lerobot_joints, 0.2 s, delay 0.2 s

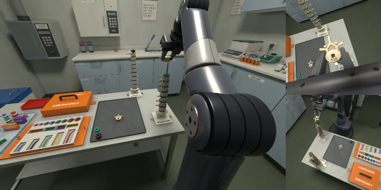R joints 17 16 37 11 89 -13, 545 -102 411, 64 1 -77, 0 -100 -1, 35. Torso joints 232. Base. Head -12 32. Camera 28 134 540, 83 -18 -53, -21 -98 0
{"j1.pos": 16.8, "j2.pos": 15.9, "j3.pos": 37.3, "j4.pos": 11.0, "j5.pos": 88.6, "j6.pos": -13.2, "grip.pos": 32, "t1.pos": 232.2, "forward.pos": 0.0, "left.pos": 0.0, "turn_left.pos": 0.0, "pan.pos": -12.4, "tilt.pos": 32.0}

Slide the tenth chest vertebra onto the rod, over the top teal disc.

{"j1.pos": 18.3, "j2.pos": 15.9, "j3.pos": 37.5, "j4.pos": 11.7, "j5.pos": 88.4, "j6.pos": -14.3, "grip.pos": 23, "t1.pos": 232.2, "forward.pos": 0.0, "left.pos": 0.0, "turn_left.pos": 0.0, "pan.pos": -12.4, "tilt.pos": 32.0}
